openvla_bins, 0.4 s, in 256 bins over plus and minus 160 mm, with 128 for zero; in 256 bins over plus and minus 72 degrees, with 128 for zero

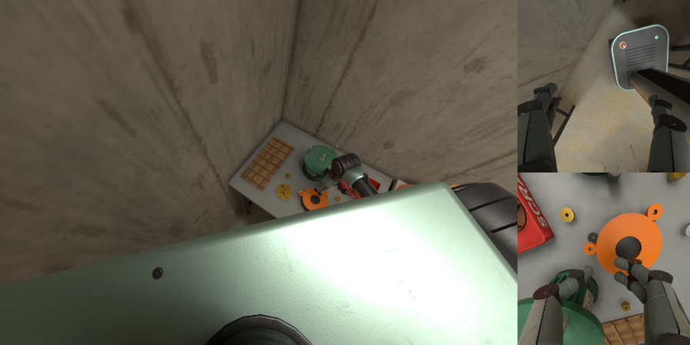R 306 73 818, 0 43 90, -81 53 -25, 29, tips 0 -24 145, 12 23 147, -12 23 146. L -272 450 686, 0 44 90, 100 4 -2, 126, tips 0 75 146, 12 -74 147, -12 -74 147. Base. Camera 867, 0 -44 -90

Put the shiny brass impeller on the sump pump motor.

46 129 146 128 128 128 59 128 128 128 128 128 128 128 128 128 127 128 128 128 128 128 255 128 128 128 128 128 128 128 128 128 128 128 128
